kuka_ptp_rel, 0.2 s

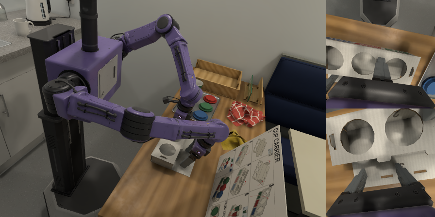R joints 97 16 64 62 90 106 -168, 538 -104 18, -37 5 -93, 13 99 0, 82. L joints 129 1 42 91 -13 -71 64, 454 13 66, -15 2 -99, 13 99 0, 0. Torso joints 668. Base. Camera 473 -804 739, -9 81 -58, 96 22 15

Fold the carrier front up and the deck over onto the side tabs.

R: PTP_REL {A1 -0.06, A2 -0.02, A3 -0.02, A4 -0.12, A5 0.01, A6 0.00, A7 -0.10}
R: GRIP(82.0)
L: PTP_REL {A1 0.59, A2 0.13, A3 0.19, A4 -0.27, A5 0.77, A6 -0.99, A7 0.05}
L: GRIP(0.6)
